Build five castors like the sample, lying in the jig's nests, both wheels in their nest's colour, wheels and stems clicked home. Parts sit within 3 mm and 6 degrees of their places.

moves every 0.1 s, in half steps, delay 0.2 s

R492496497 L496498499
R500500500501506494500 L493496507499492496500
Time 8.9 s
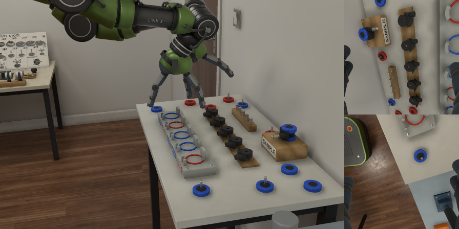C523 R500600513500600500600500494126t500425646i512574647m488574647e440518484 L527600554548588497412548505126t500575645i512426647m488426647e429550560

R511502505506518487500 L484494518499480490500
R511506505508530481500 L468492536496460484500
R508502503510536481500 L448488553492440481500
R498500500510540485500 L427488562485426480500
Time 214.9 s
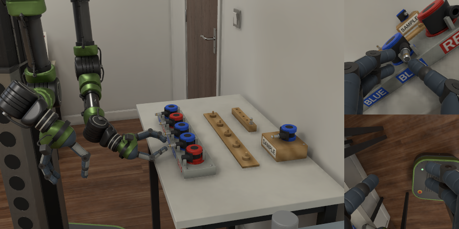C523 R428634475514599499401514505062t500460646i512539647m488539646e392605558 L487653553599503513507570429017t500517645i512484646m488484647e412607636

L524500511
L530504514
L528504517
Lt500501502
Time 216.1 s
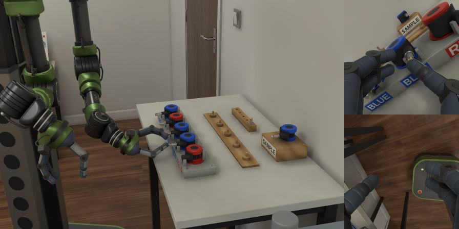C523 R428634474514599499401514505062t500460646i512539647m488539646e392605558 L489651554599504512506570429016t500516645i512484646m488484647e412607638

L468462500489490507500t500499500
L497452508483486510500t500497498
L544448531476480515500
L583454550466472520500
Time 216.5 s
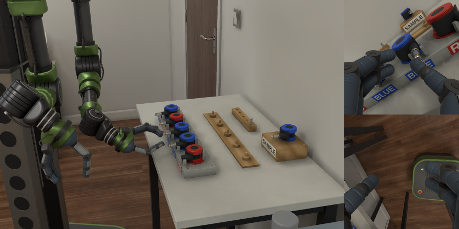C523 R429634475514599499401514505062t500460646i512539647m488539646e392605558 L484648555598506516508568427019t500520647i512484646m488484647e411607639

L611464564455466526500
L622474571447460531500
L622480571442456536500
L618484570438454538500
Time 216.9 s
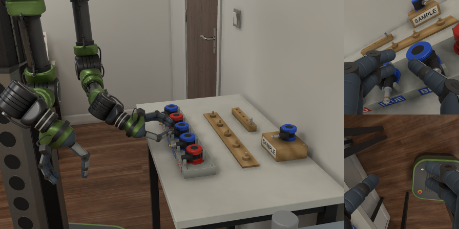C523 R428634475514599499401514505062t500460646i512539647m488539646e392605558 L495640562593523529512554417016t500517646i512484646m488484647e412607641

L613486566436452538500
L609490565436452538500
L609490565436452538500
L609492567436452538500
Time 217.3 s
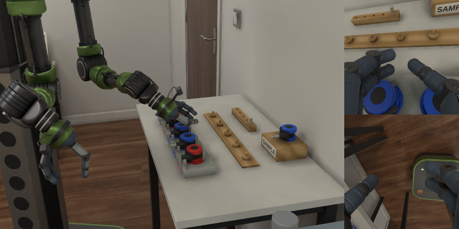C523 R428634475514599499401514505062t500460646i512539647m488539646e392605558 L517638574574556538528525407016t500517645i512484646m488484647e417607637

L616494570436452538500
L619496576438452538500
L623498579442456536500
L625502579446460533500
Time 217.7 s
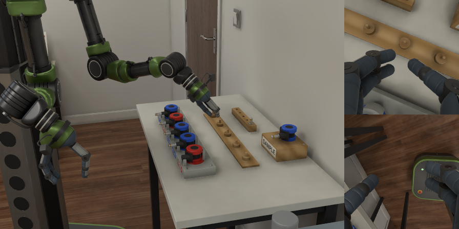C523 R428634475514599499401514505062t500460646i512539647m488539646e392605558 L537638585545585528553500415016t500517645i512484646m488484647e431604632

L623508577453466528500
L614514572461470523500
L584522556470478518500
L553526538479484511500
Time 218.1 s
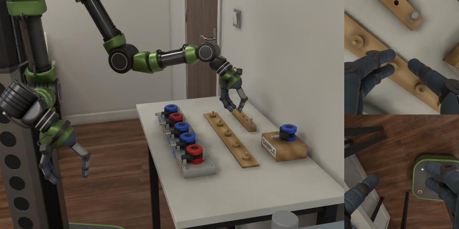C523 R428634475514599499401514505062t500460646i512539647m488539646e392605558 L559639598520598505574488434016t500517645i512484646m488484647e453596633

L524520517
L507508507
hold
L498498500500500500500
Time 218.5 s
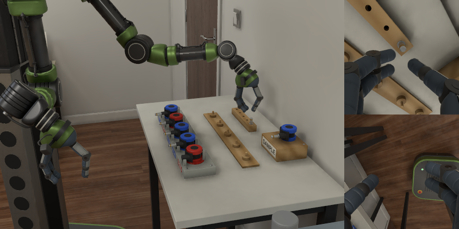C523 R429634475514599499401514505062t500460646i512539647m488539646e392605558 L572643606511599492583486445016t500517645i512484646m488484647e465589636

hold
hold
L500514498t500502500i500499500m500499500
L501528496502502498500
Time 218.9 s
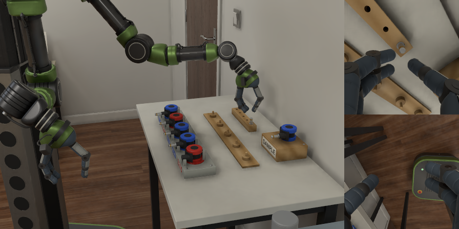C523 R428634475514599499401514505062t500460646i512539647m488539646e392605558 L572644606511599492583486446016t500517645i512484646m488484647e466588636

L501540494
L503544494i500499500
L503540496500500500500
L502532498
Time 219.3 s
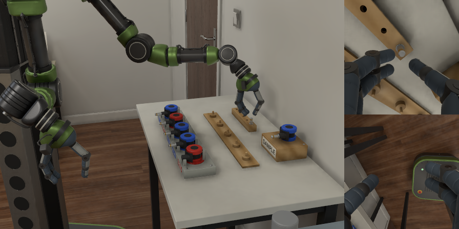C523 R428634475514599499401514505062t500460646i512539647m488539646e392605558 L572648605512599492582486445019t500519646i512483646m488483647e466588636

L500518500
hold
hold
hold
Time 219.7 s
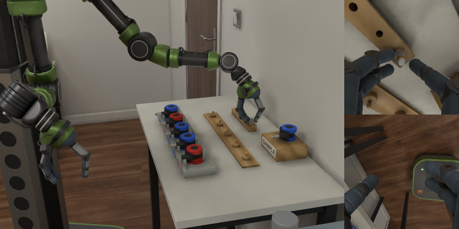C523 R429634475514599499401514505062t500460646i512539647m488539646e392605558 L573654605511599492582486445019t500519646i512482646m488483647e468586635

hold
Lt500492500i500505501
hold
Li500506501
Li500505500
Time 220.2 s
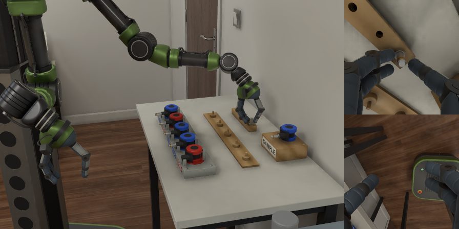C523 R428634475514599499401514505062t500460646i512539647m488539646e392605558 L573655605512599492582486445015t500515646i512484647m488483647e468586635

Li500504499
Lt500499500i500505498
Lt500498500i500507497
Lt500497499i500509496
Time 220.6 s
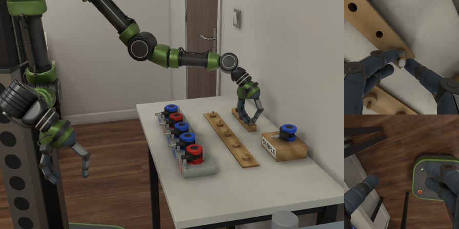C523 R428634475514599499401514505062t500460646i512539647m488539646e392605558 L573655605512599492582486445009t500512646i512488648m488483647e468586635

Lt500496499i500509496
Lt500495498i500509496
Lt500494497i500509496
hold
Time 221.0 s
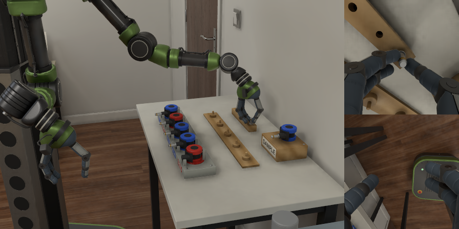C523 R428634475514599499401514505062t500460646i512539647m488539646e392605558 L573655605512599492582486445008t500512646i512490646m488483647e468586635

hold
L498484500
L498470500
L496456499502502498500
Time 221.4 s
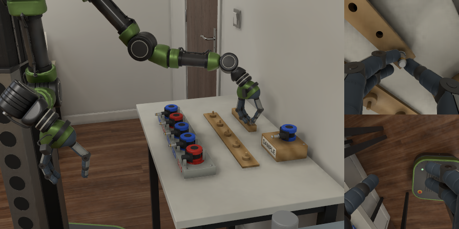C523 R428634475514599499401514505062t500460646i512539647m488539646e392605558 L573655605512599492582486445007t500511645i512490646m488483647e468586635

L489450491506504497500
L464444468513510492500
L436446444523516487500
L409456419532524480500
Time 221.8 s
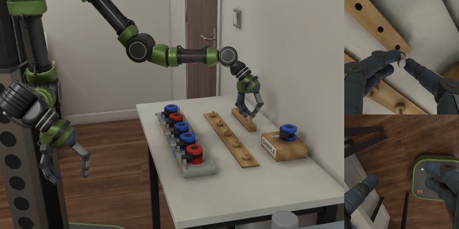C523 R428634475514599499401514505062t500460646i512539647m488539646e392605558 L572647604513599494581486443007t500511645i512490646m488483647e467588635

L393468405539530475500
L384480396547536470500
L382488394552540467500
L382496396558544464500
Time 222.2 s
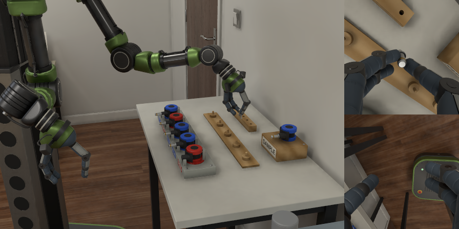C523 R428634475514599499401514505062t500460646i512539647m488539646e392605558 L556640590526596511570489429007t500511645i512490646m488483647e452596630

L384500398562546462500
L385502402563550460500
L387504404565550459500
L387506406565550457500
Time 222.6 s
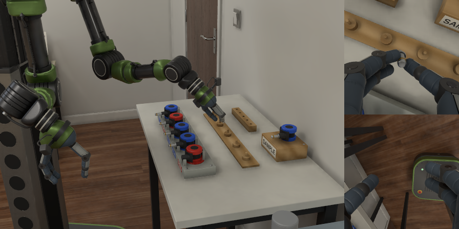C523 R428634475514599499401514505062t500460646i512539647m488539646e392605558 L536639571553578532546505412007t500511645i512490646m488483647e435602626

L387510404565550457500
L387514402563550460500
L385518402560546462500
L387524404554542467500
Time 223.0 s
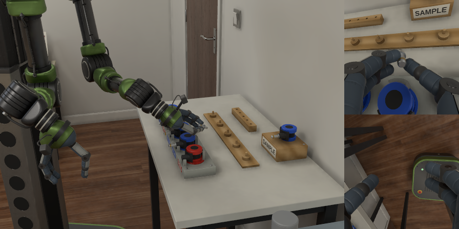C523 R428634475514599499401514505062t500460646i512539647m488539646e392605558 L516639554581545537522534409007t500510645i512490646m488483647e424604624

L387532406549538470500
L398546414541532475500
L414558428534526480500
L442560453524520485500
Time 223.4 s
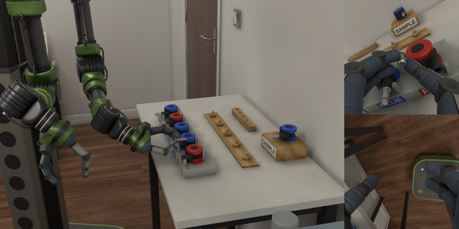C523 R428634475514599499401514505062t500460646i512539647m488539646e392605558 L496644536596515524510560420007t500510645i512490646m488483647e418603619

L466556474517514490500
L485536492
hold
L498504502
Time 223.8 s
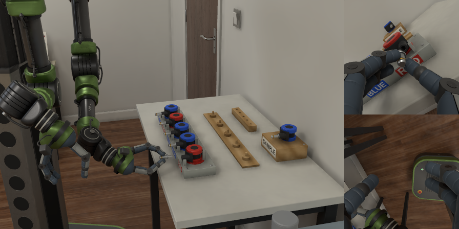C523 R428634474514599499401514505062t500460646i512539647m488539646e392605558 L486654527599503514508570429007t500510645i512490646m488483647e416599608

hold
hold
L513498504
L527498505
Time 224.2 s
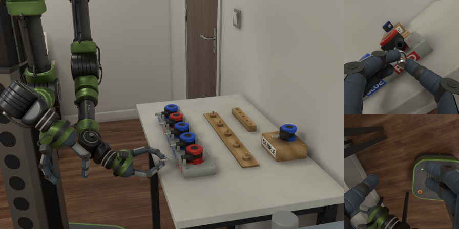C523 R428634475514599499401514505062t500460646i512539647m488539646e392605558 L486655527599503513507571430007t500510645i512490646m488483647e417598606

L533498508
L529498506
L525498507
L521498505
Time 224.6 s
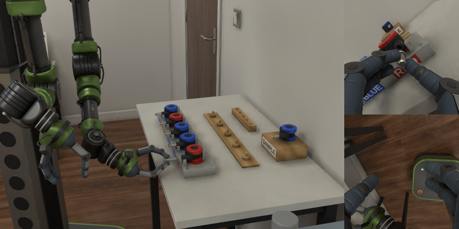C523 R428634475514599499401514505062t500460646i512539647m488539646e392605558 L490655528599503513507571430007t500510645i512490646m488483647e418598606

L519498506
L519498506
L521498507
L519498508
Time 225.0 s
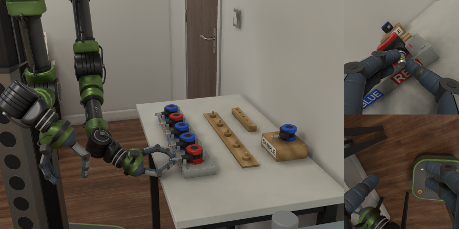C523 R428634475514599499401514505062t500460646i512539647m488539646e392605558 L494655528599503513507571430007t500510645i512490646m488483647e420598606

L513498506
hold
L500498502
hold
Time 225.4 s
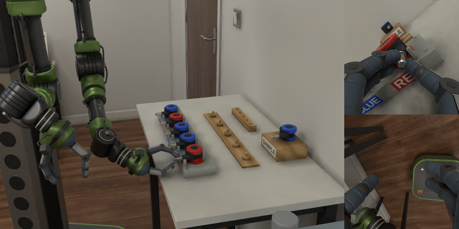C523 R428634475514599499401514505062t500460646i512539647m488539646e392605558 L498655529599503513507571430007t500510645i512490646m488483647e421598606

hold
Lt500500501i500500501
Lt500501500i500501500
Lt500501500i500499500m500498500
Lt500502499i500498499m500497500
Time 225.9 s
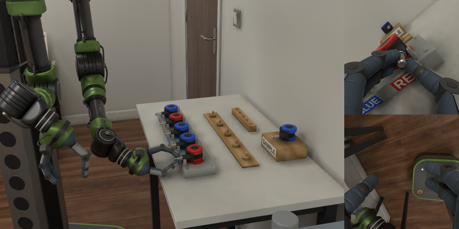C523 R428634475514599499401514505062t500460646i512539647m488539646e392605558 L498655529599503513507571430008t500511646i512489647m488483647e421598606

Lt500502499i500497499
Lt500502500m500501500
Lm500503500
Lt500502500i500498500
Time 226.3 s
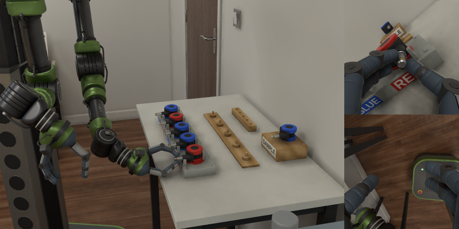C523 R428634475514599499401514505062t500460646i512539647m488539646e392605558 L498655529599503513507571430013t500513645i512487646m488480647e421598606

Lt500502500i500498500
Lt500502500
L490498499
L477498497
L467494498t500501500
L468486504
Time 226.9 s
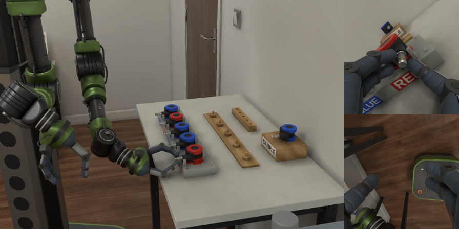C523 R428634475514599499401514505062t500460646i512539647m488539646e392605558 L497655529599503513507571430015t500516645i512485646m488483647e421598606

L477478509
L490476515
L504480514
L516490512
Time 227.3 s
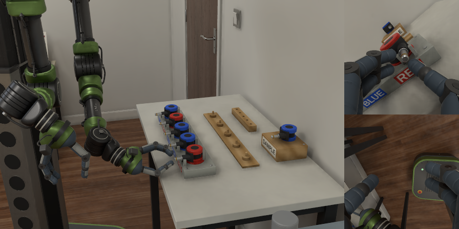C523 R428634475514599499401514505062t500460646i512539647m488539646e392605558 L492653529599503513507571430016t500517645i512484646m488483647e418599609

L524496511
L528500515500498498500
L530502516t500500501
L528502517m500501500
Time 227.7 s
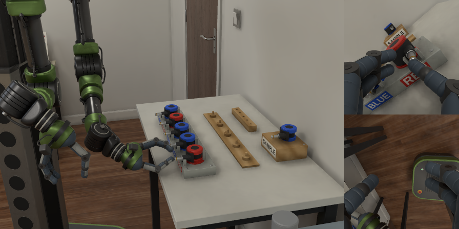C523 R428634474514599499401514505062t500460646i512539647m488539646e392605558 L493651530599503512506571429016t500517645i512484646m488483647e418601612

Lt500500502
hold
hold
Lt500500503
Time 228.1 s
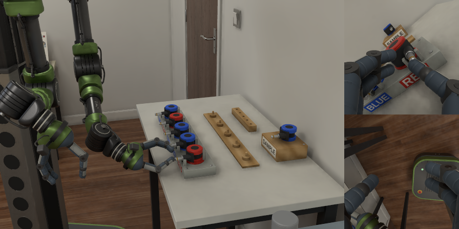C523 R427634474514599499401514505062t500460646i512539647m488539646e392605558 L494651530599503512506570429016t500517644i512484646m488484647e418601613

L518500516t500499503
L504500514
L487496510
L468490504
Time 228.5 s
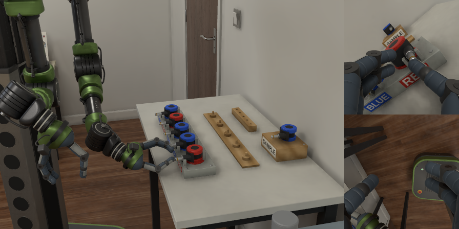C523 R427634474514599499401514505062t500460646i512539647m488539646e392605558 L493651530599504511506570429017t500518646i512484646m488484647e418601613

L458470499t500499500
L459446495t500500499
L463420493t500500498
L461404493
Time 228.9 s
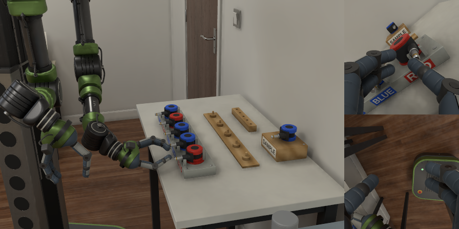C523 R429634475514599499401514504062t500460646i512539647m488539646e392605558 L490649531599503513507570429016t500517647i512484646m488484647e416602614

L461406495
L469426498
L480452499
hold
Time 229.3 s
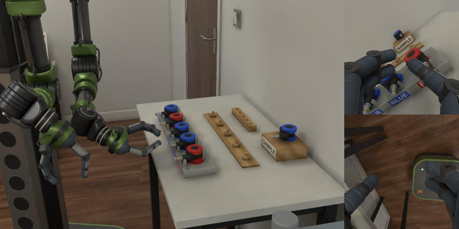C523 R428634474514599499401514505062t500460646i512539647m488539646e392605558 L482634530599503513508571429015t500517645i512484646m488484647e414603619

hold
hold
L498498502500500500500
L498498502
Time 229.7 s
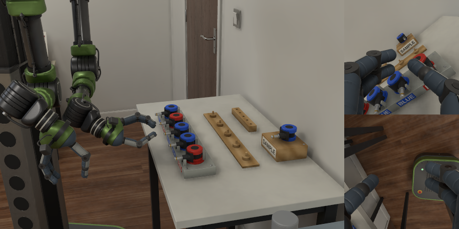C523 R428634475514599499401514505062t500460646i512539647m488539646e392605558 L480628529599503514508571430016t500517645i512484646m488484647e413603619

hold
Lt500509500i500491500m500491499
Lt500517500i500483500m500483499
Lt500524500i500476500m500476500
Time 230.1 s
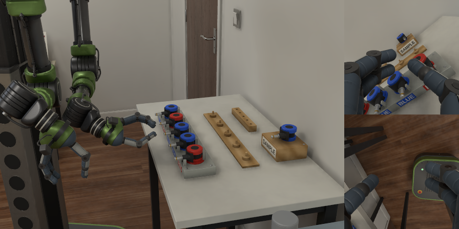C523 R428634475514599499401514505062t500460646i512539647m488539646e392605558 L480628529599503514508571430016t500517645i512484646m488484647e413603619

Lt500525500i500474500m500474500
Lm500482500
hold
Li500496500
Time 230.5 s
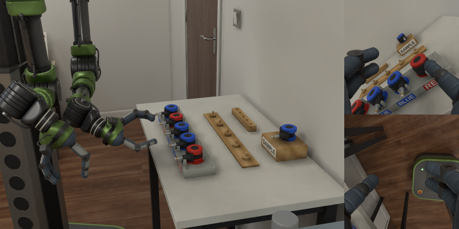C523 R428634475514599499401514505062t500460646i512539647m488539646e392605558 L480628529599503514508571430068t500543646i512458647m488458647e413603619

hold
hold
hold
hold
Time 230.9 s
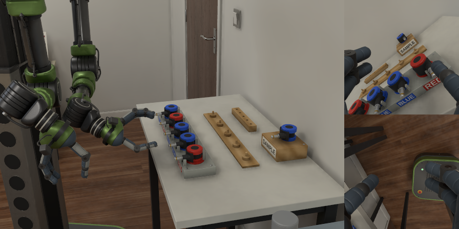C523 R428634475514599499401514505062t500460646i512539647m488539646e392605558 L480628529599503514508571430080t500549646i512452647m488452646e413603619

hold
hold
L499498504
hold
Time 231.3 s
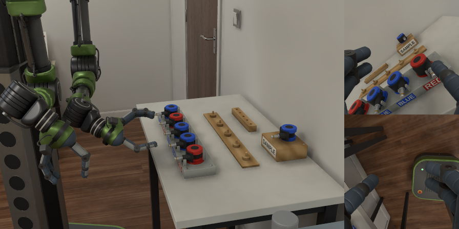C523 R428634475514599499401514505062t500460646i512539647m488539646e392605558 L480628529599503514508571430080t500549646i512452647m488452646e413603619

hold
hold
hold
hold
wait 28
done
